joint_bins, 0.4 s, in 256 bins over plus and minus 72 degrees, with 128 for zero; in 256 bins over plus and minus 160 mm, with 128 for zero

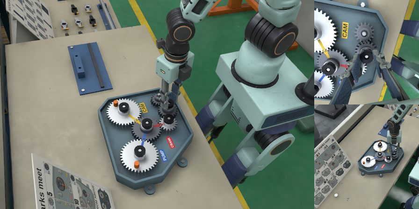R joints -12 9 -20 145 6 26 -127, 299 -32 101, 0 0 -100, -91 -41 1, 31. Torso joints 405. Base. Camera 605 551 828, -27 -60 -75, -94 34 7

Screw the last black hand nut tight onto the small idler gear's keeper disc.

128 128 128 128 128 128 128 85 128 128 128 128
